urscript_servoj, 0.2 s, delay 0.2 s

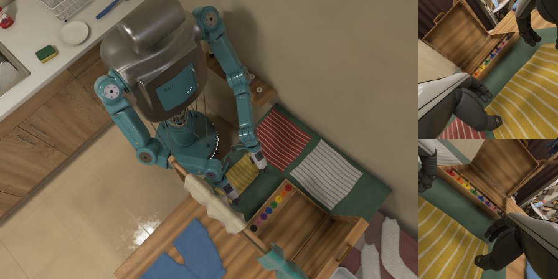R joints 44 10 -47 66 8 -63 45, 593 -110 844, 0 0 -100, 100 -5 0, 42, tips 15 18 125, 21 76 126, 4 75 125. L joints 41 7 -45 69 6 -63 39, 576 76 842, 0 0 -100, -100 6 0, 43, tips 15 -18 125, 21 -76 126, 4 -76 125. Torso joints 380. Base. Camera 755 -288 2226, -30 19 -94, 66 75 -6
servoj([0.7650, 0.1701, -0.8157, 1.1584, 0.1413, -1.0918, 0.7914]) # right
rq_move(143) # right
set_thumb([0.015, 0.018, 0.125]) # right
set_index([0.021, 0.076, 0.126]) # right
set_middle([0.004, 0.075, 0.125]) # right
servoj([0.7146, 0.1144, -0.7802, 1.1963, 0.1122, -1.0940, 0.6866]) # left
rq_move(142) # left
set_thumb([0.015, -0.018, 0.125]) # left
set_index([0.021, -0.076, 0.126]) # left
set_middle([0.004, -0.076, 0.125]) # left
set_torso([0.380])
set_base([0.000, 0.000, 0.0000])

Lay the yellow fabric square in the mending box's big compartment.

servoj([0.8202, 0.1232, -0.8099, 1.0204, 0.1594, -1.0315, 0.7598]) # right
rq_move(165) # right
set_thumb([0.015, 0.023, 0.124]) # right
set_index([0.021, 0.072, 0.126]) # right
set_middle([0.004, 0.072, 0.125]) # right
servoj([0.7642, 0.0897, -0.7690, 1.0839, 0.1397, -1.0413, 0.6522]) # left
rq_move(176) # left
set_thumb([0.015, -0.025, 0.124]) # left
set_index([0.021, -0.071, 0.125]) # left
set_middle([0.004, -0.073, 0.125]) # left
